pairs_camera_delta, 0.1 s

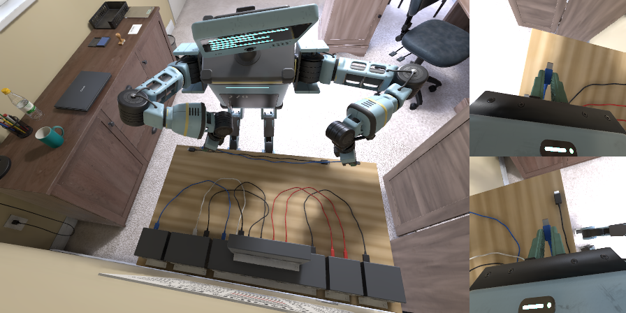R -131 -42 991, -42 38 82, 16 -86 48, 14. L 480 19 898, 57 47 67, -16 87 -47, 14. Base. Camera 932, -8 -50 -86

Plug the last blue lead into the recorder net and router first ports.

R: position x=+0 y=+0 z=+0 rotation rx=+0.0 ry=+0.0 rz=-0.1 grip=-14 | L: position x=+0 y=+0 z=+0 grip=-14 | base forward=+2 left=-5 turn_left=-1.0
